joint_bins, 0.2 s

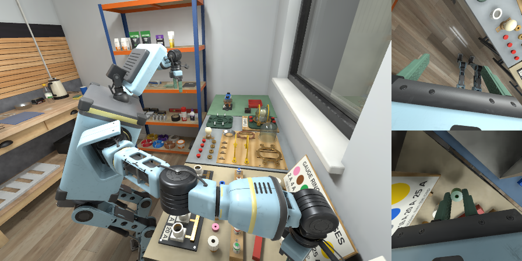R joints 127 67 -106 38 -81 87 -134, 480 -722 903, 0 0 -100, -97 -25 0, 24. L joints 160 47 -102 93 -61 106 -133, 478 282 1157, 0 0 -100, 0 -100 0, 110. Torso joints 377. Base. Camera 164 -874 1461, 30 83 -47, 93 -37 -6

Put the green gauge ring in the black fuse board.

145 148 124 178 122 135 153 1 128 128 128 128 128 128 128 255 128 128 128 128
